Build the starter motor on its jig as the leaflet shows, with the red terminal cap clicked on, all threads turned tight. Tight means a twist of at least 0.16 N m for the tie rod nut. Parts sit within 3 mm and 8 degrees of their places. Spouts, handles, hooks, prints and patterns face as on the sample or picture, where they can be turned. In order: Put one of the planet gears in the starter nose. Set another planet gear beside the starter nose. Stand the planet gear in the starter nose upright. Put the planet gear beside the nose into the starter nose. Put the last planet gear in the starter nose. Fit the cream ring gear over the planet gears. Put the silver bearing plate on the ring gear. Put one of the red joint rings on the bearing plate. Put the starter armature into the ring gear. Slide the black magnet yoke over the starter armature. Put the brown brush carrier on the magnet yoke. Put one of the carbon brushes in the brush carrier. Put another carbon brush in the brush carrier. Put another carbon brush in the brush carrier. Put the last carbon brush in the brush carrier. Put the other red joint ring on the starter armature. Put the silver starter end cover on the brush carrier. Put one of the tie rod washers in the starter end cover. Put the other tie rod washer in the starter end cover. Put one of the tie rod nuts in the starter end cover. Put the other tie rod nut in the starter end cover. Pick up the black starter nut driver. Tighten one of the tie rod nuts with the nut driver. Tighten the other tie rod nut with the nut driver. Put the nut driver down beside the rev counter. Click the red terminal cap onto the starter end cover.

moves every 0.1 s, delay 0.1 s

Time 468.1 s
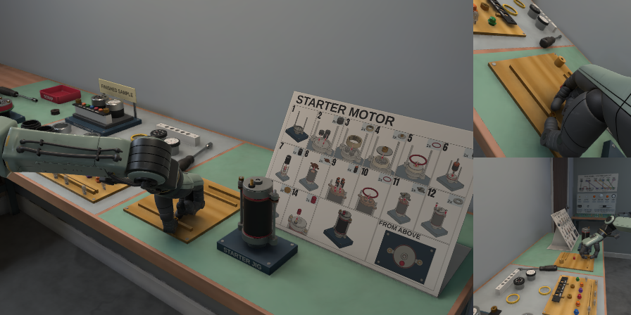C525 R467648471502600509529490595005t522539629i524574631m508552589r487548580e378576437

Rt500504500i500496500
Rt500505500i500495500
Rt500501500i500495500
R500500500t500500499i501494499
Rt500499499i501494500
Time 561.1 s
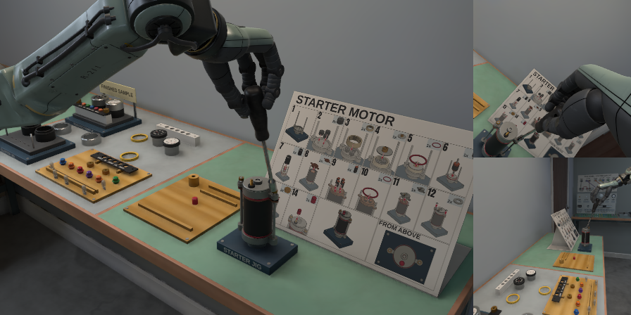C525 R502567430522594526552466579018t517545649i527577650m505588650r484563643e406560416

R500500500
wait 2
R500500500
R501500500
hold
R500501500
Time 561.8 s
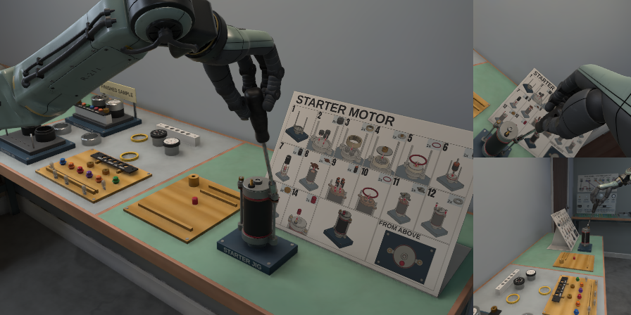C525 R502567430522594526552466579018t517545649i527577650m505588650r484563643e406560416

hold
hold
hold
hold
R501499502500503502500
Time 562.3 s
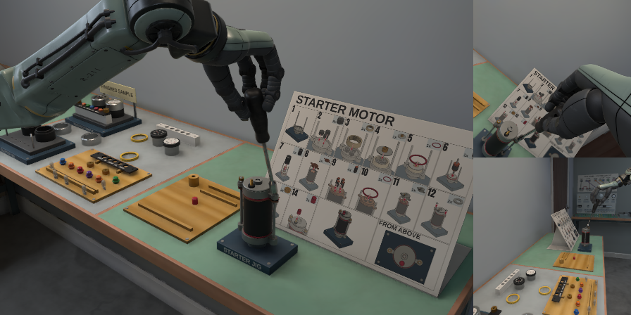C525 R502567430522594526552466579018t517545649i527577650m505588650r484563643e405560416

R501498503501508503500
R501499504503517504500
R501499505505527506500
R501499506507532507500
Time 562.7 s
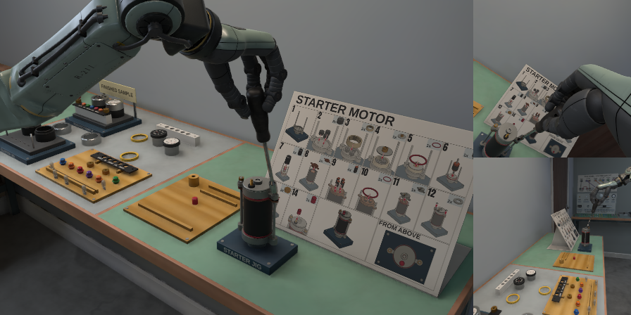C525 R503567431522595524572468561018t517545649i527577650m505588650r484563643e401564419

R502499506507534508500
R503499505507535508500
R503499505506535507500
R503499504506534507500
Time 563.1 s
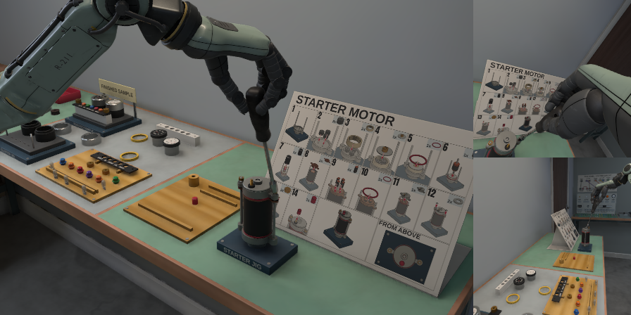C525 R504566433522595523594473520018t517545649i527577650m505588650r484563643e395568425

R504499504506534508500
R504498503506534508500
R505498502507536508500
R505499501507537508500
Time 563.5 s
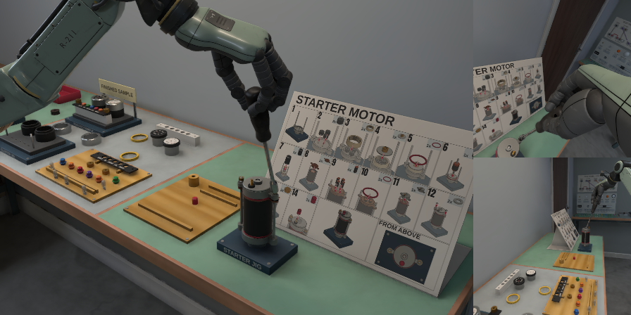C525 R506566434522595521591487461018t517545649i527577650m505588650r484563643e396569434

R505499501506536509500
R506499500506535509500
R505499500505531508500
R503500500504523506500
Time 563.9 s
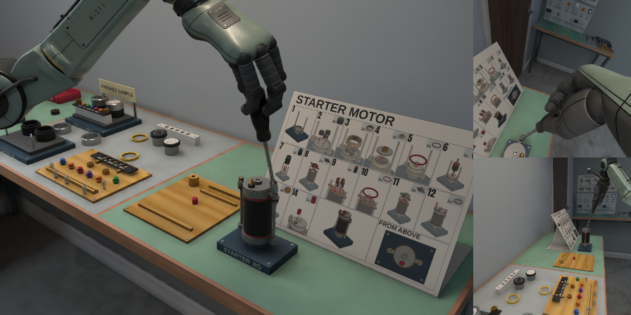C525 R508565434521596519560503420018t517545649i527577650m505588649r484563643e406563441

R504499503500511505500
R506498507495500504500
R509498511492493504500
R510497514492490505500
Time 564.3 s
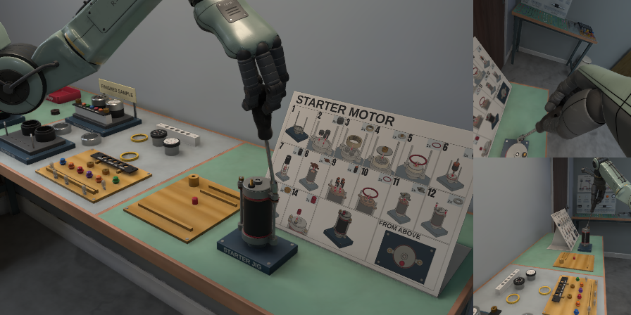C525 R510565436517597514554503416018t517545649i527577650m505588649r484563642e410560443

R510498515492488505500
R509499513491487504500
R508500512492486504500
R507500511493486504500
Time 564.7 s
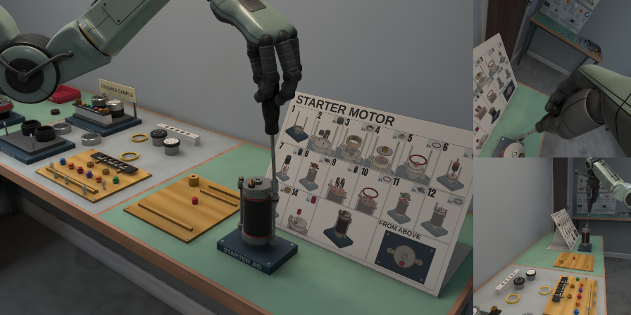C525 R513565442508600504569497427018t517545649i527577650m505588649r484563642e414557447

R506499509495487503500
R504500507496488503500
R501501504498490501500
R499502501500492500500
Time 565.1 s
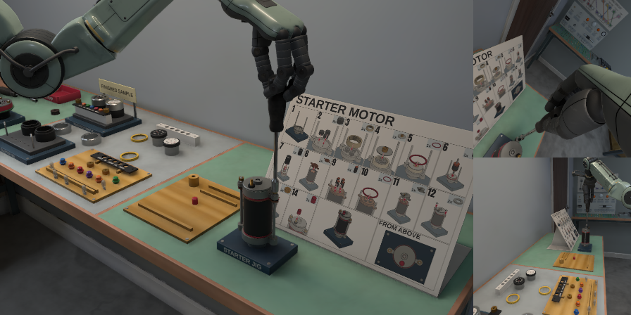C525 R516565445503600497582496442018t517545649i527577650m505588649r484563642e415555449

R499502499500495500500
hold
R500501500
hold
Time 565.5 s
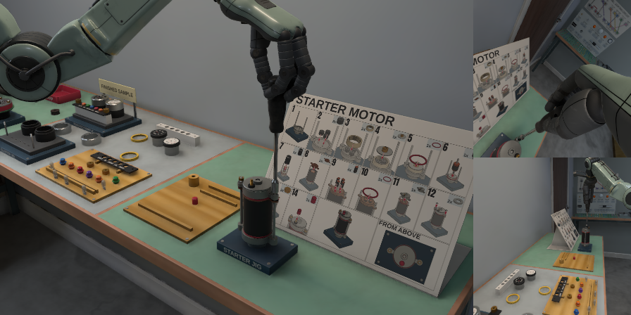C525 R515565445503600497585496447018t517545649i527577650m505588649r484563642e414556448

hold
hold
Rt499495501i500503500m500502500r500500501
Rt500495500m500503500r500499501
Ri500503500m500504500
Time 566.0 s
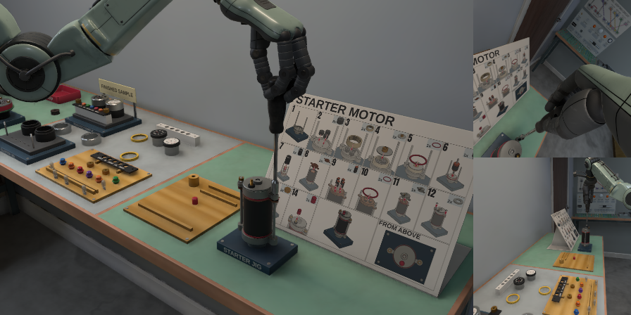C525 R515565445503600497585496447019t517544649i527577650m505588650r484563643e414556448

Rt501497499i500504500m500502500
Rt500496500i500502500m500499500
Rt499499500r500501500
Rt499501500
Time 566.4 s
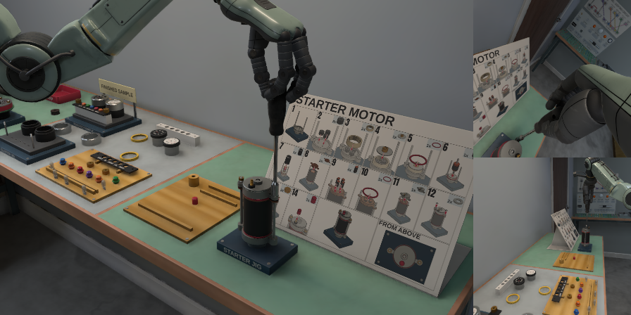C525 R515565445503600497585496447028t518539649i527582650m505591650r484562643e414556448

hold
Rt500502499
hold
Ri500501500
hold
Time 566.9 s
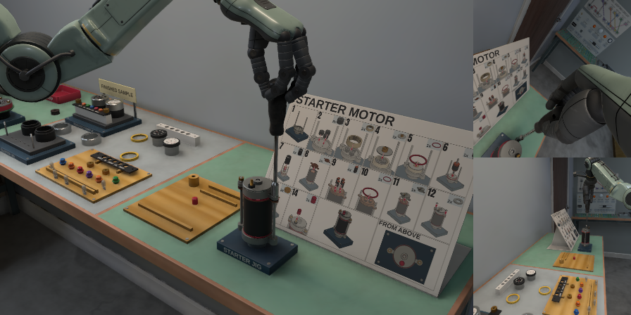C525 R515565445503600497585496447026t517541648i527582650m505590649r484563643e414556448

hold
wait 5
R500500500500498500500
R499501500500490500500
R497501499501480501500
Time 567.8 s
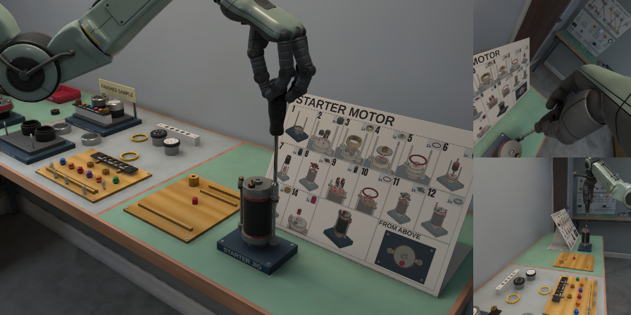C525 R515565445503600497585496448026t517541648i527582650m505590649r484563643e414556448

R496501498501470501500
R495502497501462501500
R495502496501458502500
R497501495501457502500
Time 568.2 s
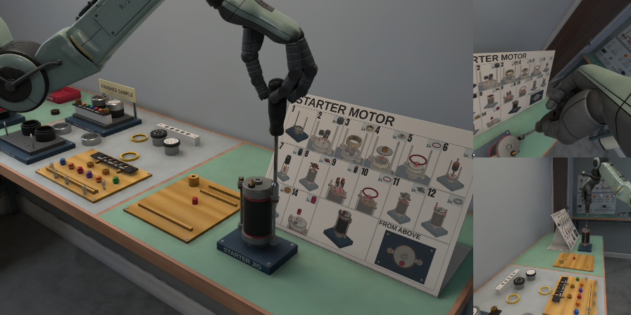C525 R513566444502600499600498496026t517541648i527583650m505590650r484563643e412559438

R498501495501457501500
R498502495501458501500
R498502495501458501500
R499500495501457501500
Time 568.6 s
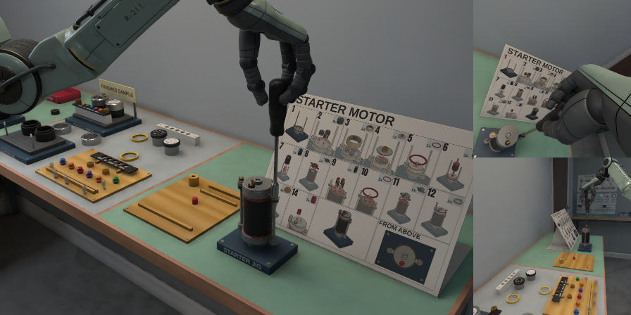C525 R512567443500600500586500550026t517541648i527583650m505590649r484563643e416555431

R499499495500458501500
R500499495500461500500
R501500495501464500500
R501499496501468501500
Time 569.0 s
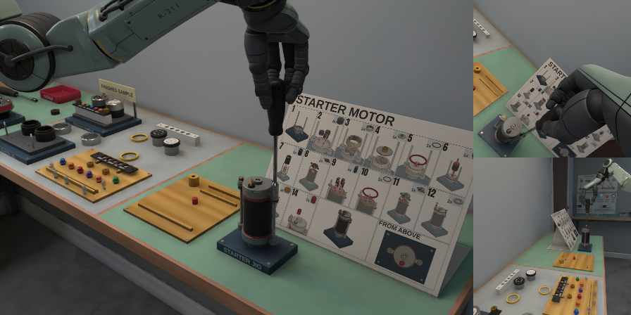C525 R512567441500600499540501592026t517541648i527583650m505590650r484563643e426543424

R501499497500473501500
R501499498500482500500
hold
R500499500500499500500
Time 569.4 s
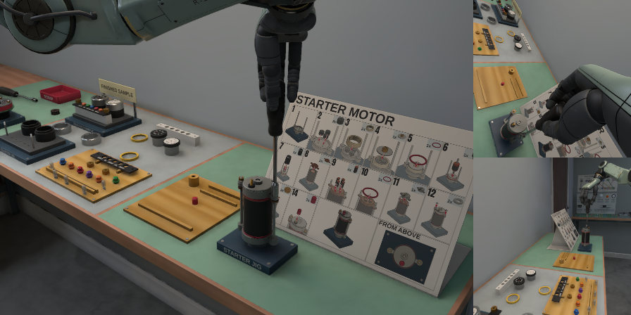C525 R513567439499600500500500600026t517541648i527583650m505590650r484563643e436529422

hold
R500500500
hold
hold
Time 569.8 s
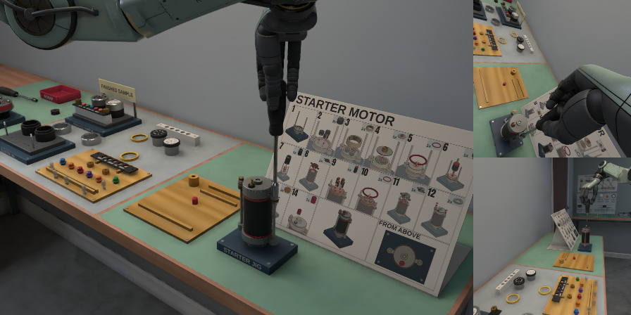C525 R513567439499600500500500600026t517541648i527583650m505590650r484563643e436529422

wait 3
Rt500502500m500499500
Rt501506500i500497500m500496500
hold
Rt500505500i500497500m500497500
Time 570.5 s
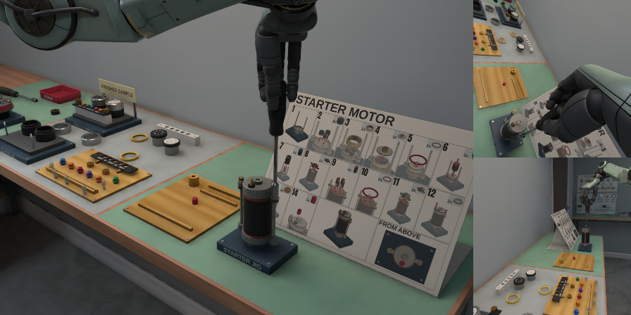C525 R513567439499600500500500600022t517544649i527581650m505588650r484563643e436529422

Rt501508498i500497500m500496500
Rt502512497i500497500
Rt502513496i500497500m501496500
Rm501495499
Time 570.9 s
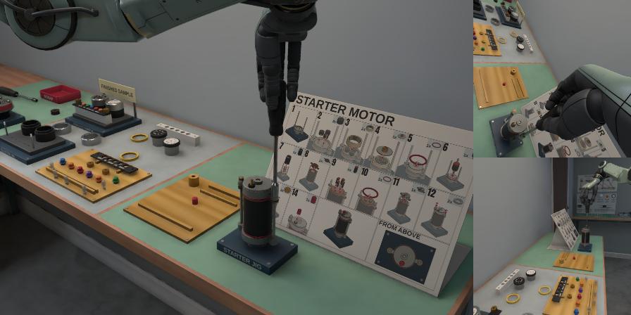C525 R513567439499600500500500600018t519547649i528581651m505588651r484563643e436529422

Rt500510497i500496500m501494499
Rm501493498
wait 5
R500501500
hold
